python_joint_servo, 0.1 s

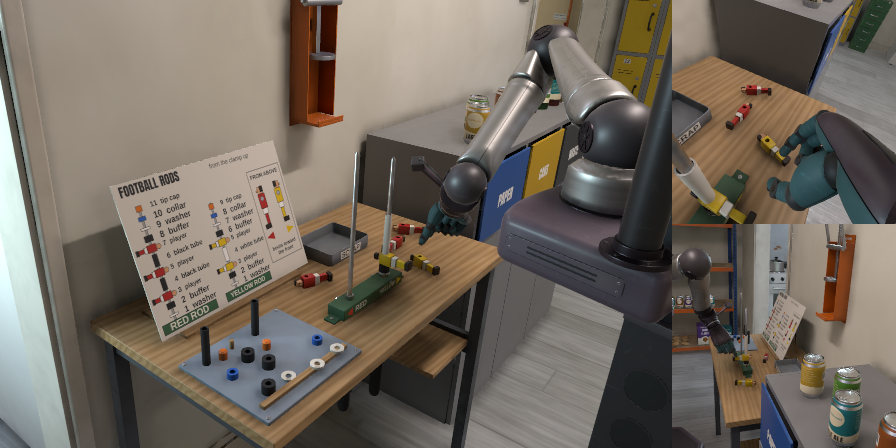R joints 39 76 50 134 42 -88 6, 427 -16 118, 41 13 -90, 33 -94 1, 17, tips 15 25 124, 15 70 126, 6 44 74, -10 41 65, -22 39 60. Torso joints 721. Base. Camera -320 895 652, 69 -60 -41, -64 -77 4
arm.servo_j([0.682, 1.324, 0.865, 2.346, 0.735, -1.539, 0.112])
arm.gripper.move(0.017)
arm.move_thumb(0.015, 0.025, 0.124)
arm.move_index(0.015, 0.070, 0.126)
arm.move_middle(0.006, 0.044, 0.074)
arm.move_ring(-0.010, 0.041, 0.065)
arm.move_little(-0.022, 0.039, 0.060)
torso.move(0.721)
base.move(0.000, 0.000, 0.000)

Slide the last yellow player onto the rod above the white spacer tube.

arm.servo_j([0.698, 1.387, 0.857, 2.268, 0.801, -1.586, 0.195])
arm.gripper.move(0.016)
arm.move_index(0.015, 0.069, 0.126)
arm.move_middle(0.006, 0.043, 0.074)
arm.move_ring(-0.010, 0.041, 0.066)
arm.move_little(-0.021, 0.039, 0.059)
